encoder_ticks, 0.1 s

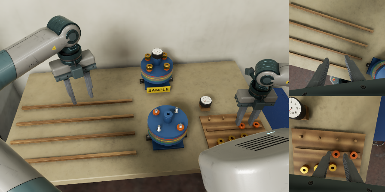R joints 103 59 -106 123 -87 82 -109, 497 -310 897, 0 0 -100, -15 -99 0, 39. L joints 115 49 -100 101 -72 95 -107, 585 296 1063, 0 0 -100, 36 -93 0, 50. Torso joints 641. Camera -33 176 1688, 68 -11 -73, -17 -99 -1
3216,2722,842,3449,1053,2984,812,39,3357,2603,910,3200,1226,3134,828,50,641

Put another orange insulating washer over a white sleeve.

3211,2721,841,3449,1049,2980,814,39,3357,2603,910,3200,1226,3134,828,50,641
